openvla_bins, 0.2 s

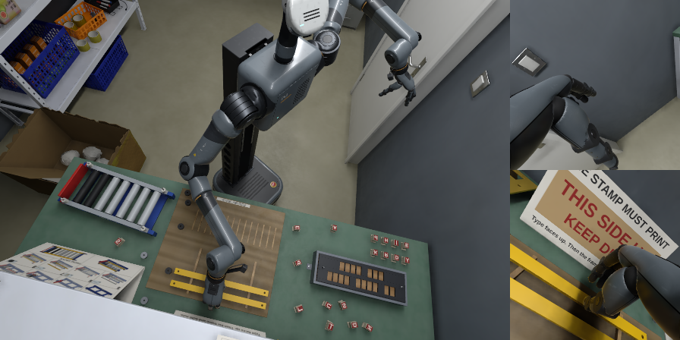R -142 472 984, -9 42 90, -22 88 -43, 25, tips 17 26 124, 25 68 125, 6 67 125, -13 40 67. L 627 -324 1167, -9 43 90, -95 -31 5, 96, tips 17 13 122, 29 -106 123, 6 -107 125, -18 -107 121. Base. Camera 1178, 9 -43 -90

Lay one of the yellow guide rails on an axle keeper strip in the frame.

127 132 138 130 127 126 67 128 128 128 128 128 128 128 128 128 128 128 128 128 128 128 128 128 128 255 128 128 128 128 128 128 128 128 128 128 128 128 128 128 128
